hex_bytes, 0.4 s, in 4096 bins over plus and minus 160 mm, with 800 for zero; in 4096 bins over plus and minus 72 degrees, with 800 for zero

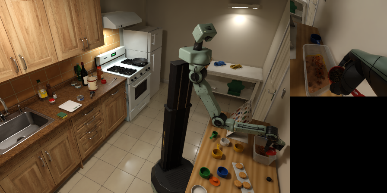R 993 1058 971, 0 100 4, 97 -1 24, 40, tips 20 14 149, 20 93 150, 8 54 76, -14 51 68. Base. Camera 2085, 0 52 86, 100 -1 0

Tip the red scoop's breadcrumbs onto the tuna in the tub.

820838800801627803C8D7EE802807800800800800800800800800800800800800
